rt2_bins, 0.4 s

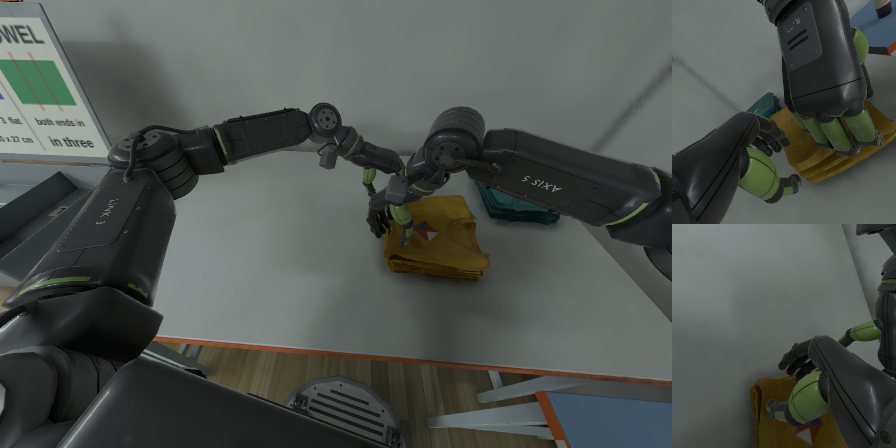R 418 -9 100, -15 -26 -95, 49 82 -30, 44, tips 15 17 125, 21 76 125, 4 77 125, -12 76 121, -28 79 109. L 540 14 108, 4 -29 -96, -15 94 -30, 41, tips 15 -19 124, 21 -75 125, 4 -75 125, -12 -75 122, -27 -76 110. Base. Camera 100 22 459, 65 18 -73, 27 -96 0

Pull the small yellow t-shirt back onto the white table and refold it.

0 124 117 154 145 117 91 138 128 128 128 128 128 128 128 128 128 128 128 128 128 128 128 135 135 154 152 133 147 146 128 128 128 128 128 128 128 128 128 128 128 128 128 128 128 128 128 128
